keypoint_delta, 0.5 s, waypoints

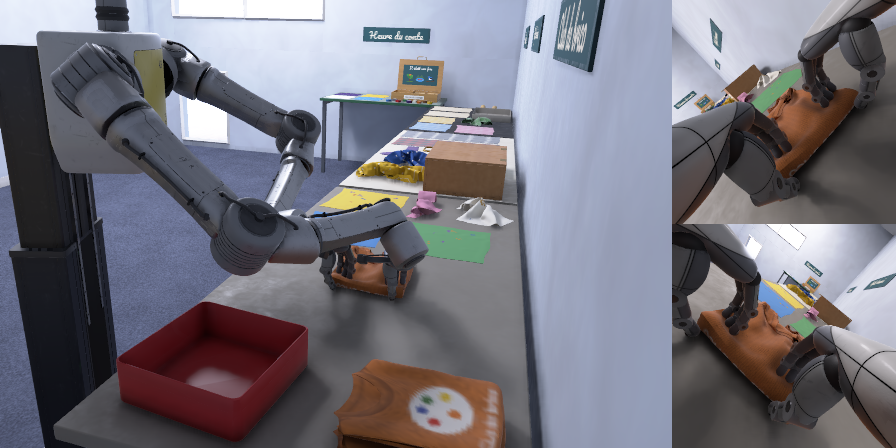R 149 562 1170, 2 96 27, 9 -27 96, 35, tips 14 25 134, 25 76 135, 6 76 135, -11 78 131. L 27 563 1211, 17 96 20, -64 26 -73, 36, tips 14 -25 134, 25 -76 135, 7 -77 135, -11 -78 131. Base. Camera 586, 1 33 94, 100 -3 0

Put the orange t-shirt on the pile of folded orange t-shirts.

R500504502500498506499502493t501504500i500495500m500496500r500495500 L501504501503498505496501496t500496500i500504500m500505500r500504500 B500500500
